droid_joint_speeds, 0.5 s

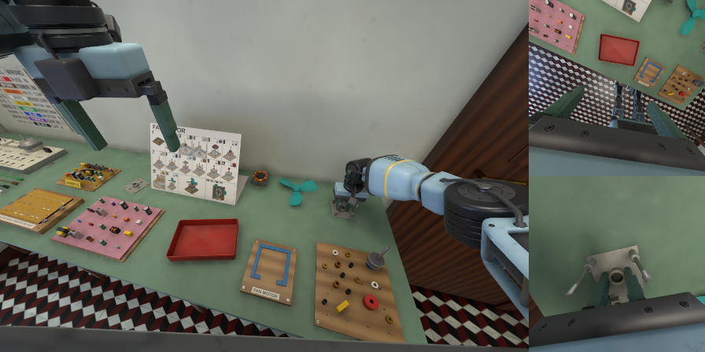R joints 97 25 -115 45 -76 64 26, 612 -308 17, -1 0 -100, 12 99 -1, 27. L joints 130 44 -73 108 118 -115 72, 377 212 463, 0 0 -100, 0 -100 0, 110. Torso joints 479. Base. Head 2 42. Camera 146 3 607, 74 3 -67, 3 -100 0

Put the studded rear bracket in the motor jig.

[0.24, 0.14, -0.02, 0.66, -0.19, 0.05, -0.42, 0.80, 0.00, 0.00, 0.00, 0.00, 0.00, 0.00, 0.00, 0.00, 0.000, 0.000, 0.000, 0.000, 0.00, 0.00]
